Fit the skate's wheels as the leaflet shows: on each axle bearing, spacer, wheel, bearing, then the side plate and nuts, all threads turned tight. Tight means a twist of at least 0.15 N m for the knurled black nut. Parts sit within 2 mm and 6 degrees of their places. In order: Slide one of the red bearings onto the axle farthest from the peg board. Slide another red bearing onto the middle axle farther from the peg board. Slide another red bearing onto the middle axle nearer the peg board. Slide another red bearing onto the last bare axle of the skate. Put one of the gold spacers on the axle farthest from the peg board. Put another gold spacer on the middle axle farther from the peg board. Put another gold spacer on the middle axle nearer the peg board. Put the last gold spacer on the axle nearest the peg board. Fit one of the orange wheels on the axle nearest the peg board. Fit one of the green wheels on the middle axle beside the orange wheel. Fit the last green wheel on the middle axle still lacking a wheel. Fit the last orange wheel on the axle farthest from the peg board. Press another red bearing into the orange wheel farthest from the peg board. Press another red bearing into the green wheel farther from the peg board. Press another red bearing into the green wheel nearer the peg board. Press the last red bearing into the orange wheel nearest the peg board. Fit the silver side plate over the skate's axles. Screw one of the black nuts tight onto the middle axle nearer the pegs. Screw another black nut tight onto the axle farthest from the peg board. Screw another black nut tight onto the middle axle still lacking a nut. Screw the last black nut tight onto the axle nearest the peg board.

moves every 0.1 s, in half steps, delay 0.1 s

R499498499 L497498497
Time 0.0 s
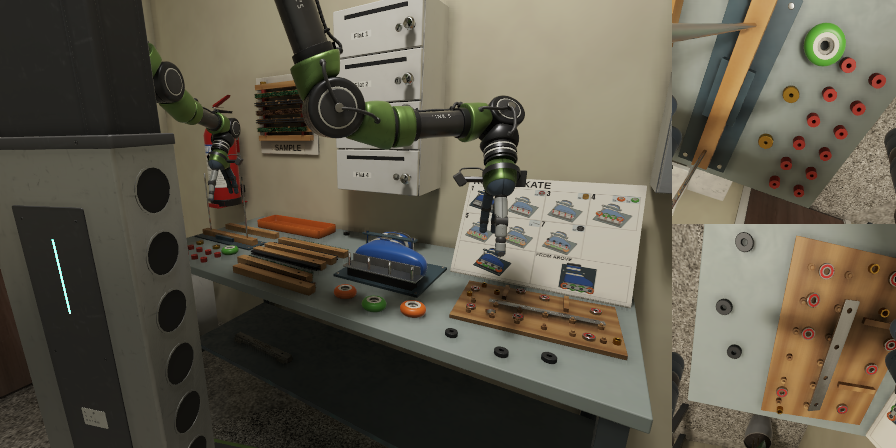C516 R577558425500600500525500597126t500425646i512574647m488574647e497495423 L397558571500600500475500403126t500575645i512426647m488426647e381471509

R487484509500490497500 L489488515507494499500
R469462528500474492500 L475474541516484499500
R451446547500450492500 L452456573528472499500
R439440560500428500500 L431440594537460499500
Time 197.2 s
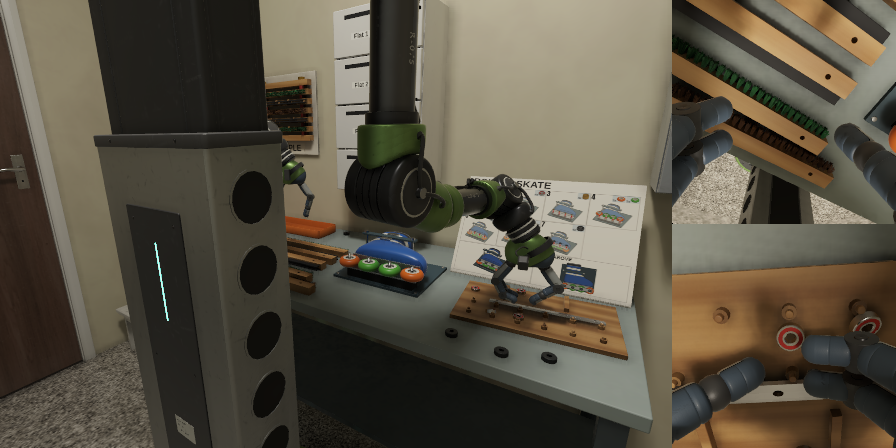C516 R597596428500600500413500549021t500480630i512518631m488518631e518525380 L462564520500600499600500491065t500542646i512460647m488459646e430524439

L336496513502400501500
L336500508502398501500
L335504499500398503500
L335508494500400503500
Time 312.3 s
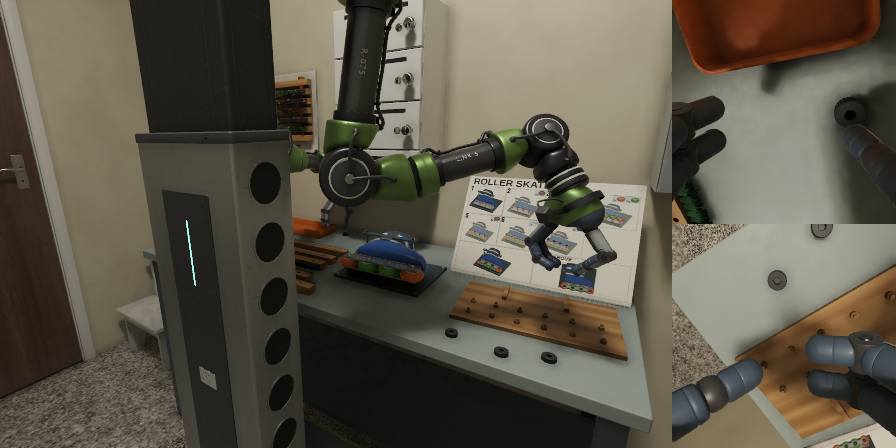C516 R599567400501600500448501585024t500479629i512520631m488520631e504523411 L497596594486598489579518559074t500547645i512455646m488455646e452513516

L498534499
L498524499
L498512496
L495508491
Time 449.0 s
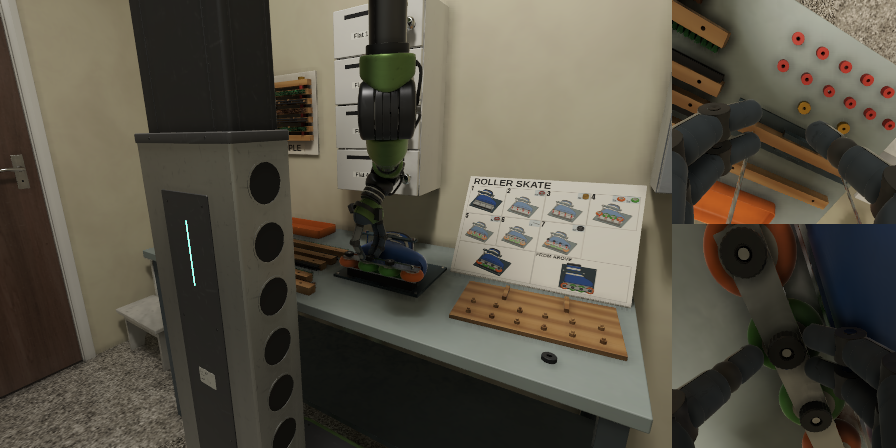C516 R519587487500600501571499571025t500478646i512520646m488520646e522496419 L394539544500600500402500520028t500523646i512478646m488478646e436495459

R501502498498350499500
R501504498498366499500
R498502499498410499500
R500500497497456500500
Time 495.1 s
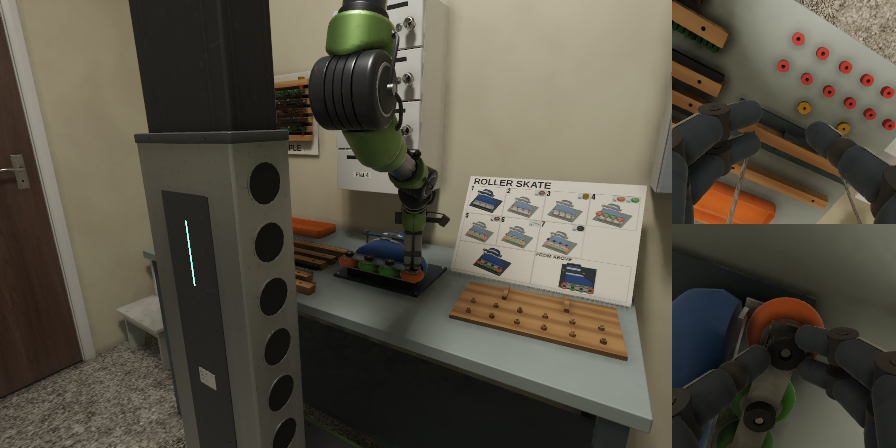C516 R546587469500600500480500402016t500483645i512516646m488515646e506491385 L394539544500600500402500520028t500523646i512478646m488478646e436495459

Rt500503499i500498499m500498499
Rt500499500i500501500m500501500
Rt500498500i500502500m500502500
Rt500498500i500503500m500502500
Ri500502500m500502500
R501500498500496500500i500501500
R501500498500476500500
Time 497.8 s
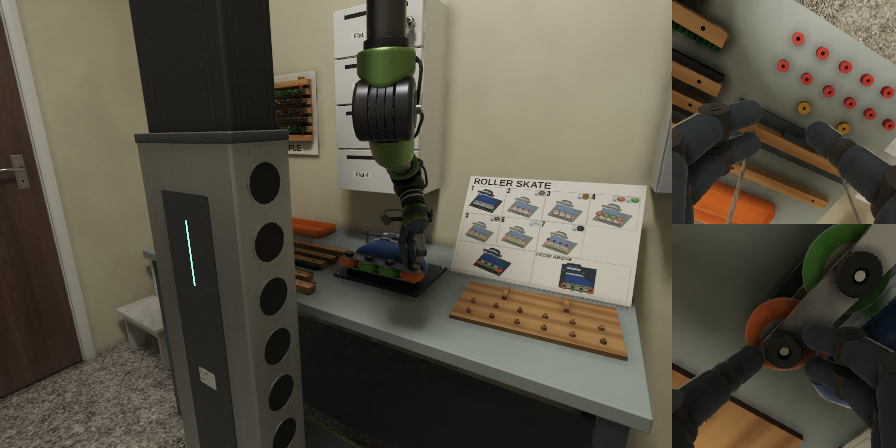C516 R546587468499600501469499595025t500479645i512520647m488520647e520496409 L394539544500600500402500520028t500523646i512478646m488478646e436495459

R501498498500348500500
R500498497501348498500
R498498499501348498500
R498500499503348500500
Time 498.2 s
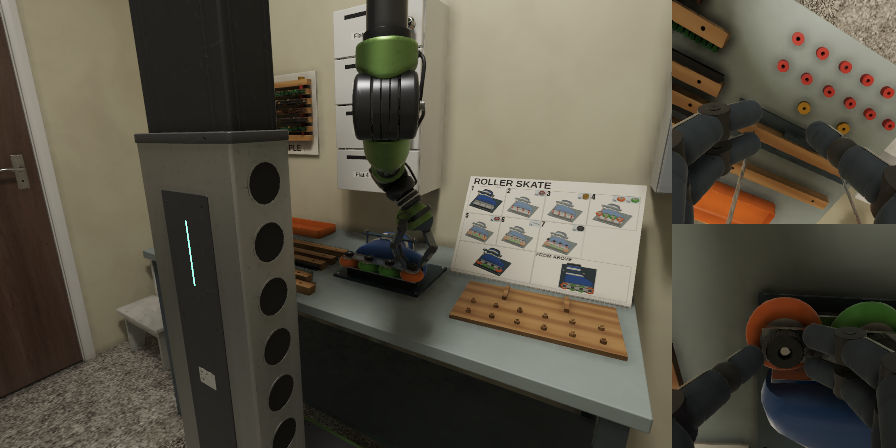C516 R546587469499600500403499525025t500479645i512520647m488520647e519495394 L394539544500600500402500520028t500523646i512478646m488478646e436495459

R498500499503356500500
R501500498503376500500
R498502499503398500500
R500502500503412500500
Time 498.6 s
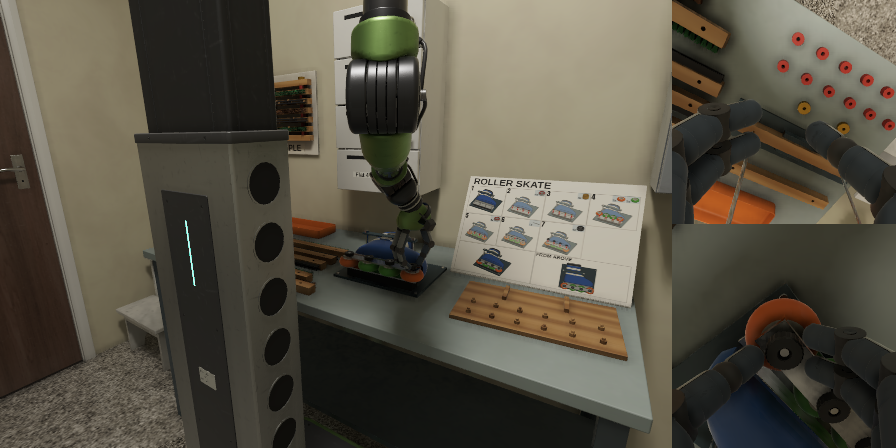C516 R546587468499600499412499453025t500479645i512520647m488520647e516492385 L394539544500600500402500520028t500523646i512478646m488478646e436495459

R500502500503436500500
R502500501503464500500
hold
hold
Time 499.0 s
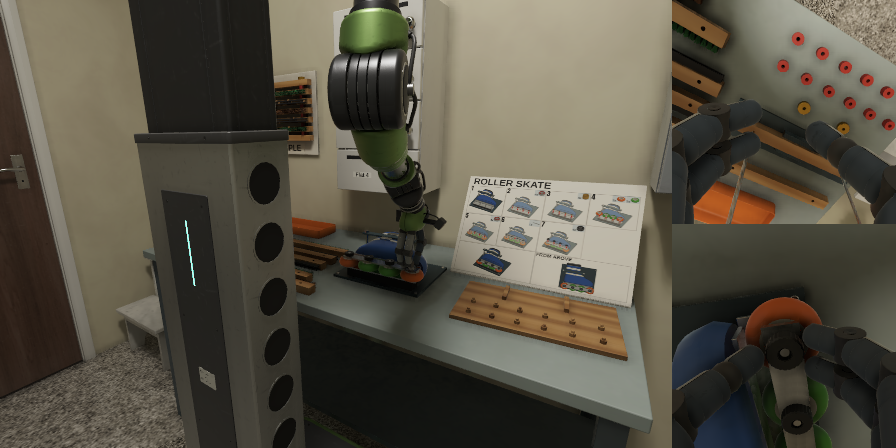C516 R546587469500600500439500421025t500478645i512520647m488520647e511491383 L394539544500600500402500520028t500523646i512478646m488478646e436495459

hold
R500500497500500500500t500501500i500498500m500498500
Rt500504500i500495500m500495500
Rm500495500
Rt500504500i500495500m500495500
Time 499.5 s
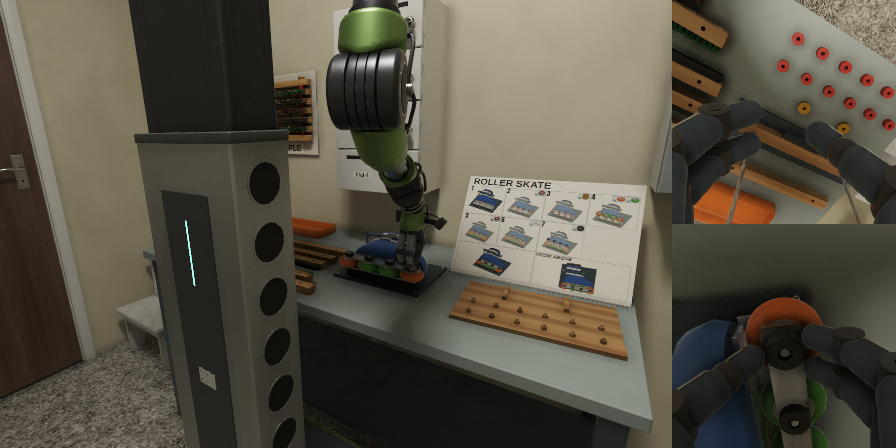C516 R546587469500600500440500420021t500480645i512518647m488518647e511491382 L394539544500600500402500520028t500523646i512478646m488478646e436495459

Rt500501499i500499499m500499499
Rt500504498i500497498m500497498
Rt500508497i500494498m500495498
Rt500509497i500493498m500494498
hold
R500500497500520500500t500509497i500493498m500494498
R500500497500546500500
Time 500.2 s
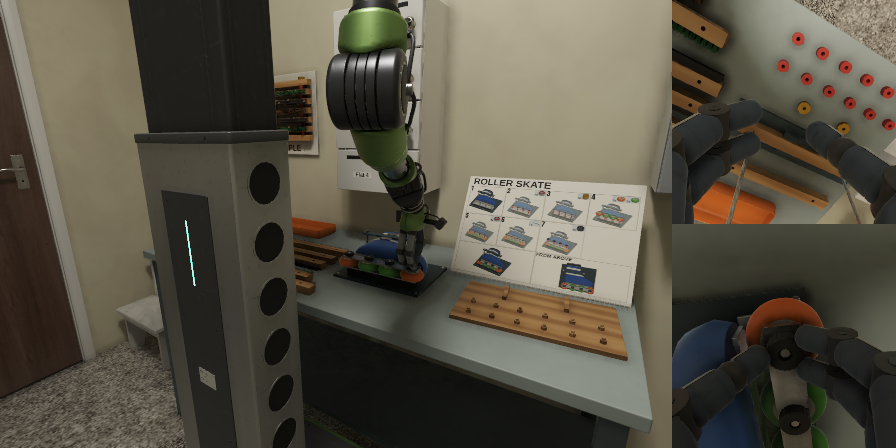C516 R546587469500600500438500422016t500482645i512515646m488515646e511491382 L394539544500600500402500520028t500523646i512478646m488478646e436495459

R500500497500570500500
R501500498500586500500m500494498
R501500498498610499500
R501500498498630499500
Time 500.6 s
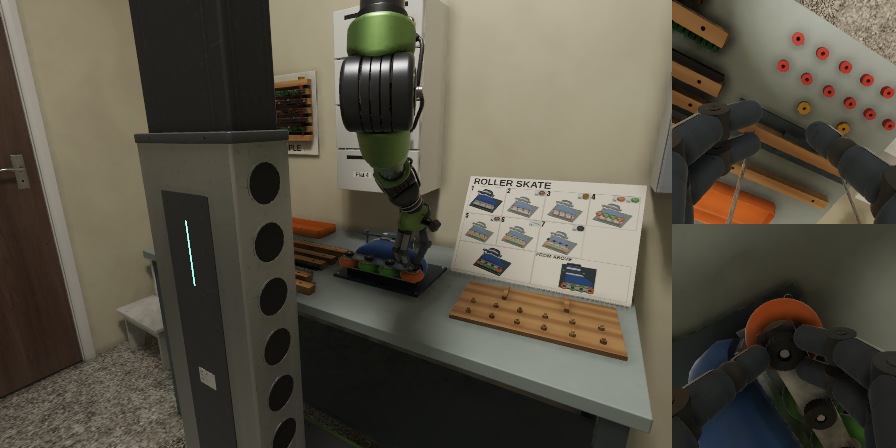C516 R546587469499600500413499451015t500482645i512515646m488515646e515492384 L394539544500600500402500520028t500523646i512478646m488478646e436495459

R501500498498646499500
R500500497498652499500
R500500497498654499500
R500500497497652500500
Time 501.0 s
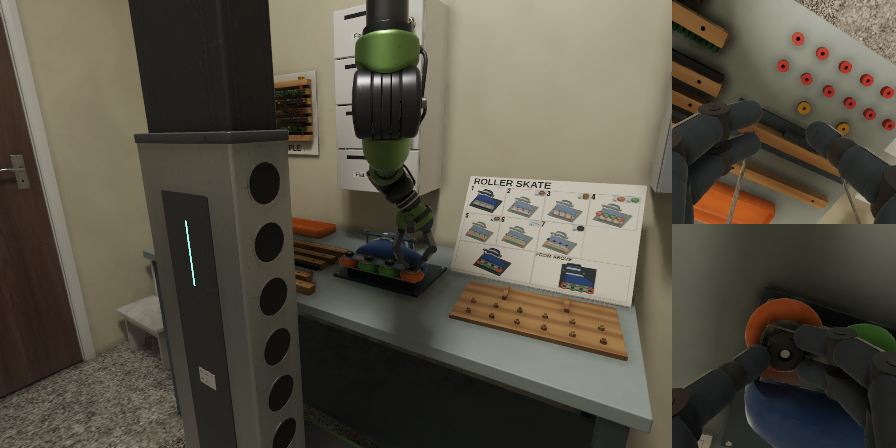C516 R546587468500600501405499532015t500483644i512515646m488515646e519495394 L394539544500600500402500520028t500523646i512478646m488478646e436495459

R498500499499652502500
R498498499499652502500
R498498499499652502500
R498500499497652500500
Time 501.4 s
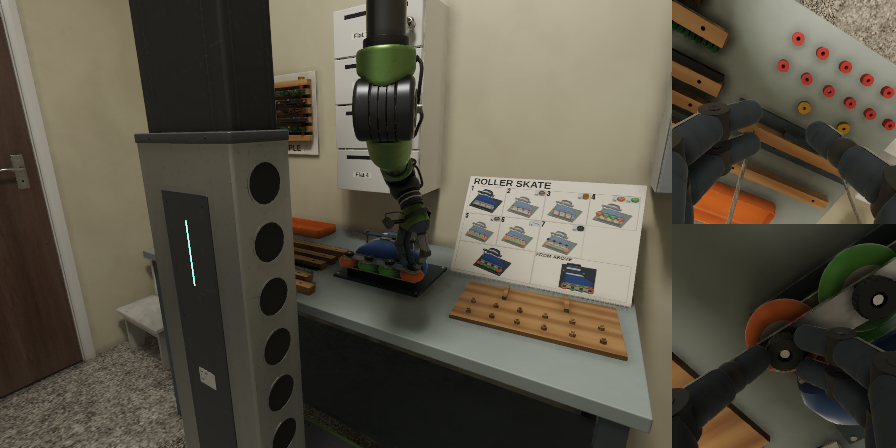C516 R546587468500600501477499597015t500483644i512515646m488515646e520496409 L394539544500600500402500520028t500523646i512478646m488478646e436495459

R498500499499652502500
R498500499499652502500
R498498499499652502500
R498500499499652502500
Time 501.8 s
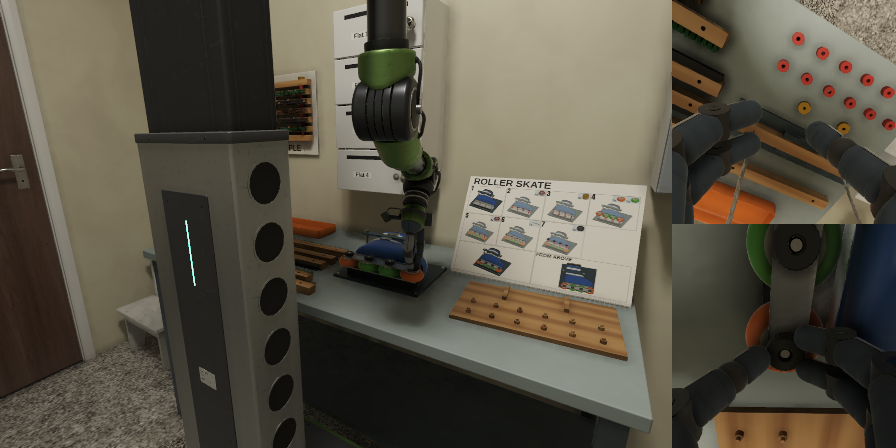C516 R546587468500600500552500585015t500483644i512515646m488515646e521496412 L394539544500600500402500520028t500523646i512478646m488478646e436495459

R498500499500652500500
R498500499500652500500t500509497i500493497
R498498499500652500500
R498498499500652500500
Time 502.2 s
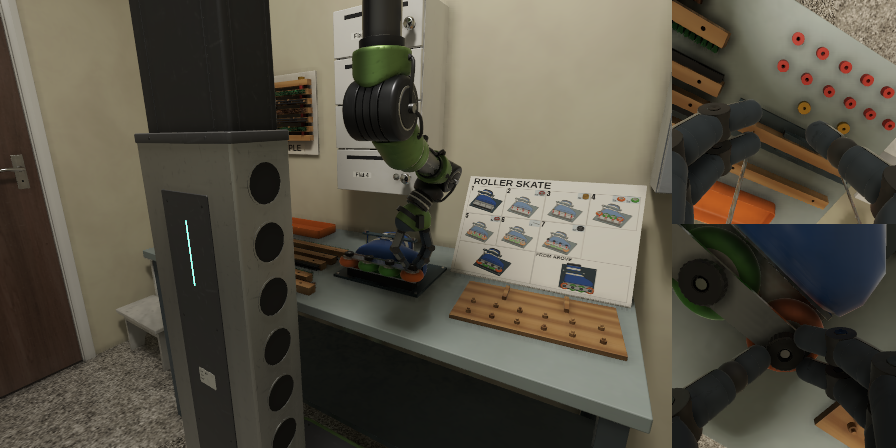C516 R546587468500600500599500513015t500483644i512515646m488515646e518496408 L394539544500600500402500520028t500523646i512478646m488478646e436495459

R500500500500652500500
R500500500500652500500
R500500500501652498500
R500498497501648498500
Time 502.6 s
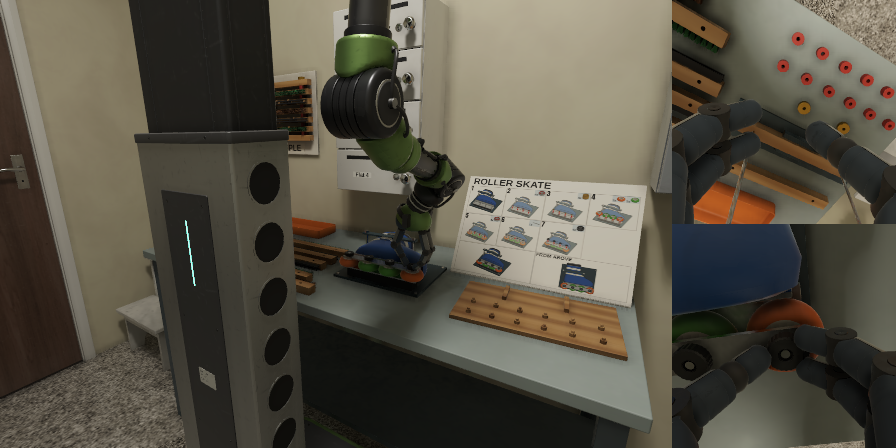C516 R546587469500600499572499430015t500483644i512515646m488515646e510495399 L394539544500600500402500520028t500523646i512478646m488478646e436495459

R500498497503628500500
R500500497501608498500
R500500497501592498500t500506498i500495498m500496499
R500500500500570497500t500503499i500497499m500499500
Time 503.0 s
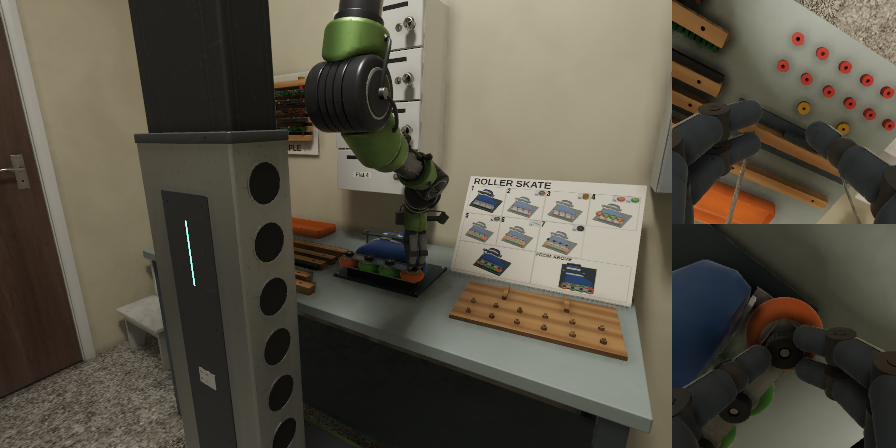C516 R546587469499600499505499400014t500483644i512515646m488514646e505492389 L394539544500600500402500520028t500523646i512478646m488478646e436495459

R500500500501542498500
hold
Rm500497499
hold
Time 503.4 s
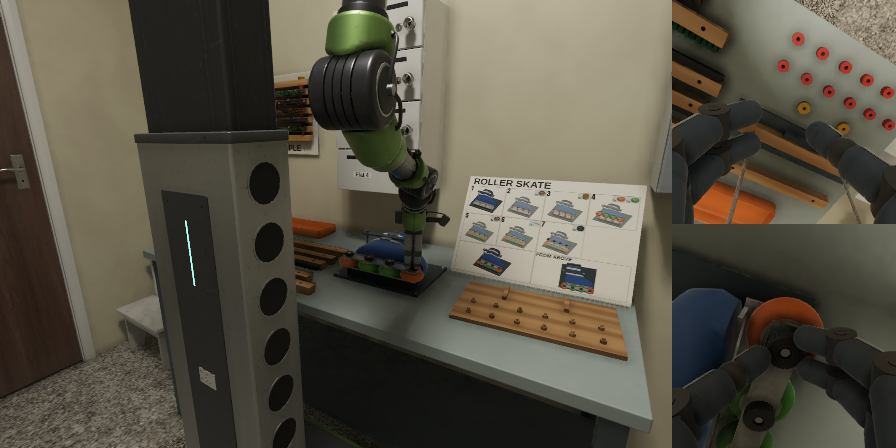C516 R546587469499600500480500402015t500483644i512515646m488515646e506491385 L394539544500600500402500520028t500523646i512478646m488478646e436495459

hold
Rt500502500i500499500m500498500
Rt500499500i500499500m500500501
Rt500498500i500502500m500502500
Rt500497500i500503500m500503500
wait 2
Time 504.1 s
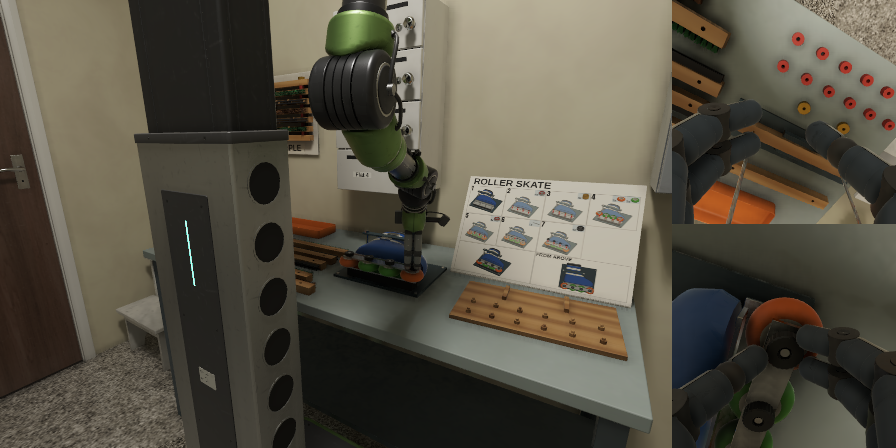C516 R546587469499600500480500402021t500480645i512518646m488518647e506491385 L394539544500600500402500520028t500523646i512478646m488478646e436495459

Ri500502500m500503500
Ri500502500
R500500497500486500500t500499501
R500498497500458500500
R498496499500434500500
R499496502501416498500i500501500
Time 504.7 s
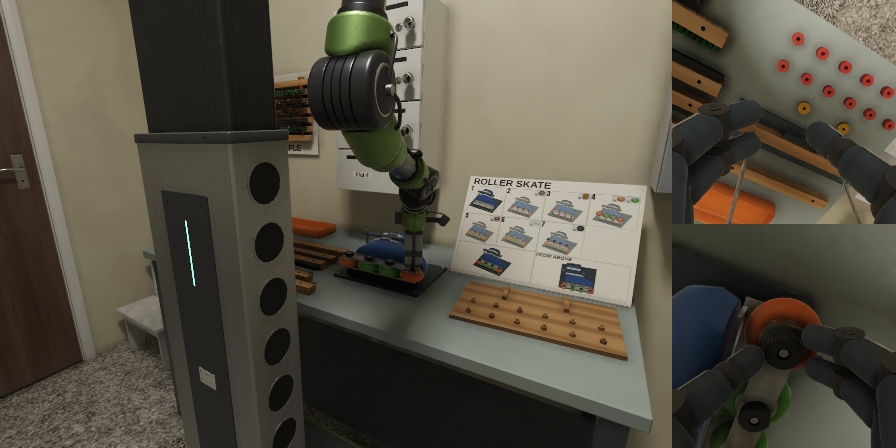C516 R546587468500600499493499400025t500479646i512520646m488520647e505491387 L394539544500600500402500520028t500523646i512478646m488478646e436495459

R499496502502394501500
R500498500502374501500
R500498500502358501500
R500500500502352501500
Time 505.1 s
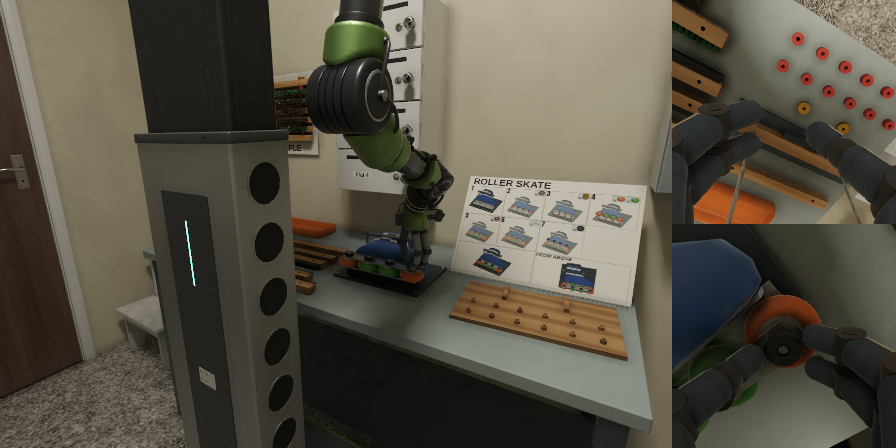C516 R546587468500600499544499410025t500479646i512520646m488521647e505493392 L394539544500600500402500520028t500523646i512478646m488478646e436495459

R500500500500350500500
R501500498499350502500
R501500498499352502500
R500500497499352502500
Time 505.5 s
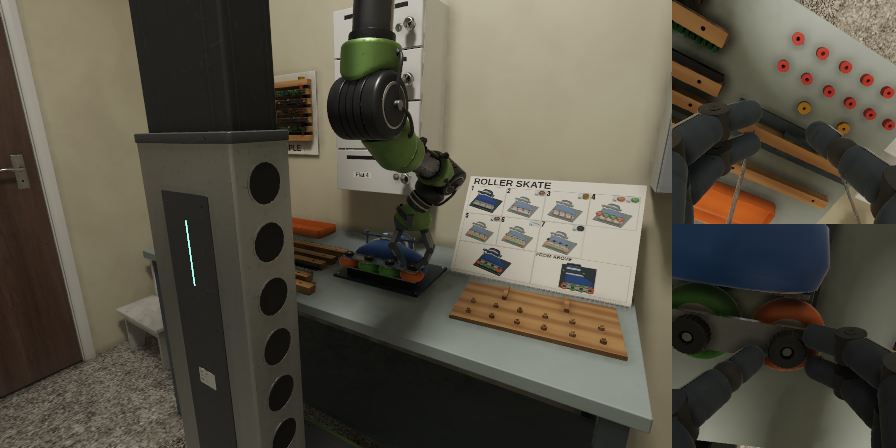C516 R546587469501600501597499476025t500479646i512521646m488521647e513496402 L394539544500600500402500520028t500523646i512478646m488478646e436495459

R500500497497352500500
R500500497498350499500
R501500498498352499500
R500502497500360500500
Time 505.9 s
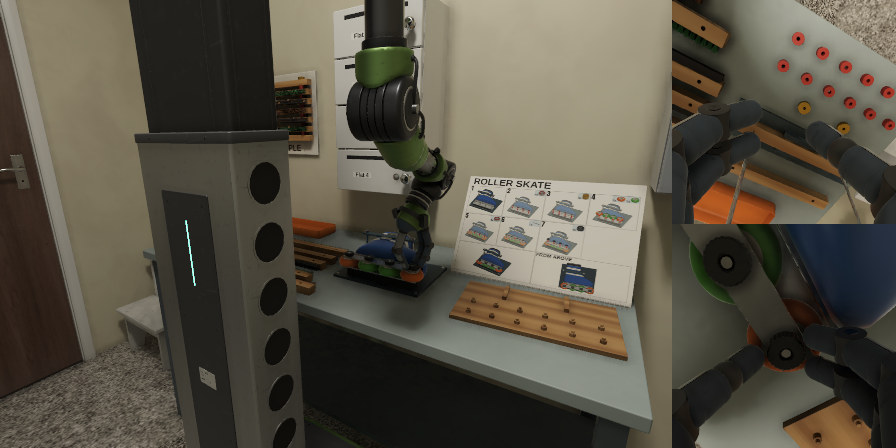C516 R546587468500600501574499568025t500479646i512521646m488521647e521496411 L394539544500600500402500520028t500523646i512478646m488478646e436495459

R500502497499400502500
hold
hold
hold
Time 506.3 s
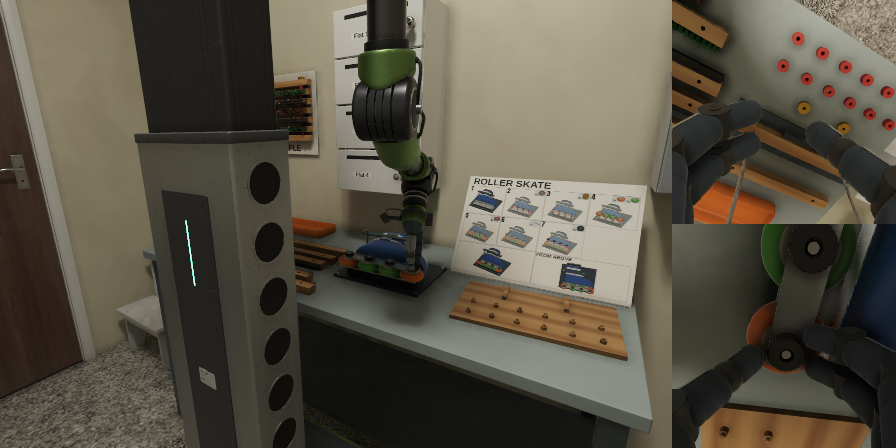C516 R546588468499600500528500596025t500479646i512521646m488521647e521496412 L394539544500600500402500520028t500523646i512478646m488478646e436495459

hold
R500500500500500500500t500505500i500497500m500495500
Rt500506500i500496500
Ri500496500m500495500
Rt500500499i500496501m500494500
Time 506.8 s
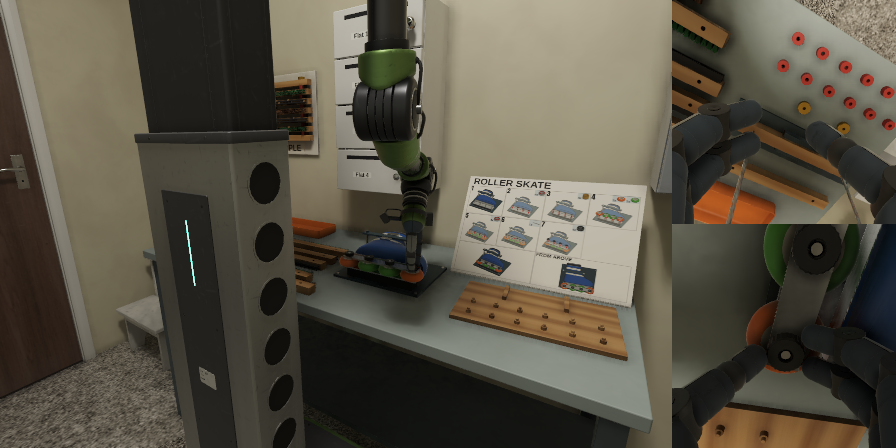C516 R546588468499600500527500596020t500481646i512519646m488518647e521496412 L394539544500600500402500520028t500523646i512478646m488478646e436495459

Rt500500499i500496500m500499499
Ri500495500m500500499
Ri500499499m500498499
Rt500511496i500493497m500490497
Rt500519492i500487495m500484495
Rt500517493i500488495m500486495
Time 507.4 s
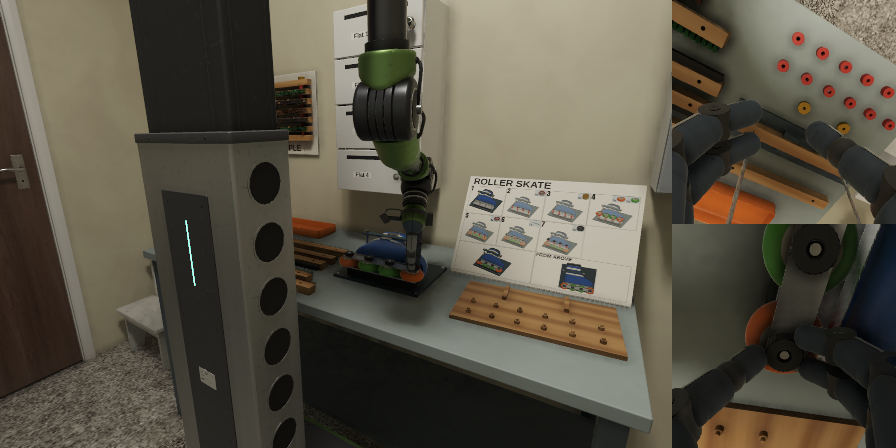C516 R546588468499600500527500596016t500482645i512515646m488515646e521496413 L394539544500600500402500520028t500523646i512478646m488478646e436495459

R500498497500508500500t500518492i500486494m500485494
R498500499501548498500
R498500499501596498500t500518492m500484493
R498500499500630500500i500485494
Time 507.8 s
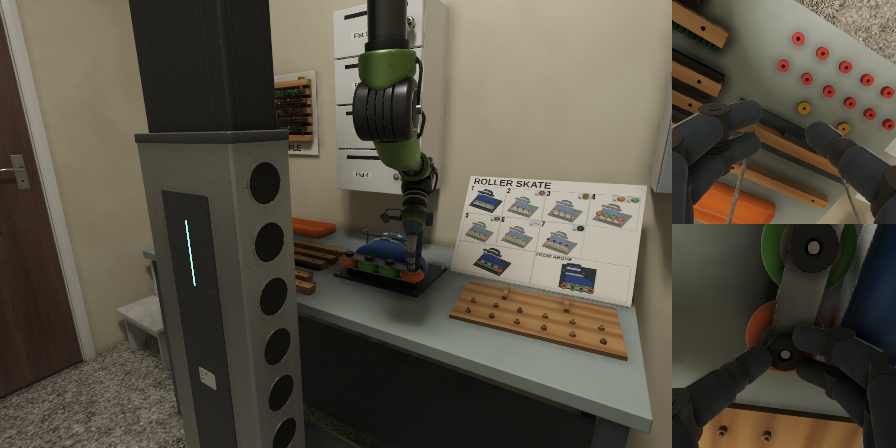C516 R546588468500600500534500594014t500483644i512514646m488515647e521496413 L394539544500600500402500520028t500523646i512478646m488478646e436495459

R498500499500644500500t500520491i500483493m500481492
R498500499500648500500t500522490i500481492m500480491
R497500500500650500500t500522490m500479491
R498504499502650501500t500515494i500486494m500485494
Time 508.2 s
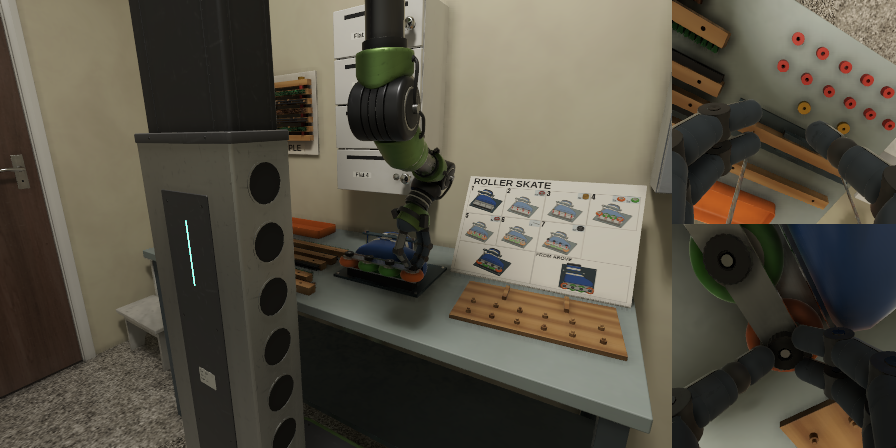C516 R546587468501600500595499532007t500488642i512512646m488512646e518496408 L394539544500600500402500520028t500523646i512478646m488478646e436495459

R498506499502650501500t500516493i500485493m500484493
R498506499500650500500
R500506500500650500500t500517492i500484493m500482492
R500506500500650500500
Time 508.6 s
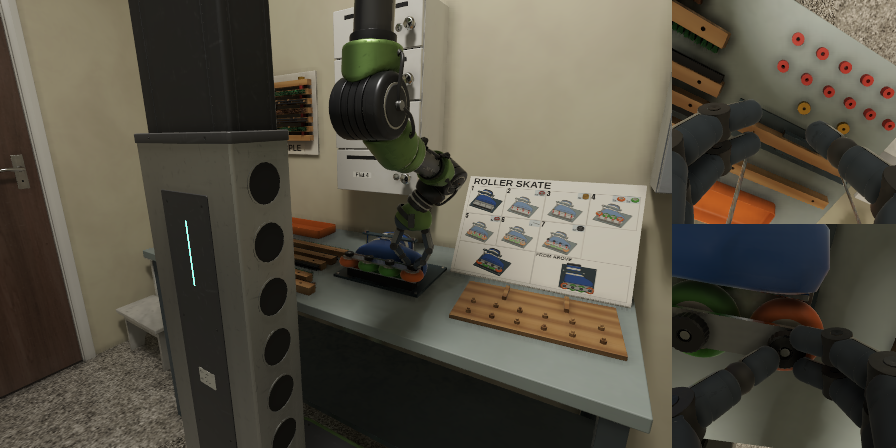C516 R546587469500600500591500458007t500488642i512512646m488513646e512495401 L394539544500600500402500520028t500523646i512478646m488478646e436495459

R500506500500648500500t500518491i500482492m500481491
R498506499500630500500
R498506496500610500500
R495506493500594500500
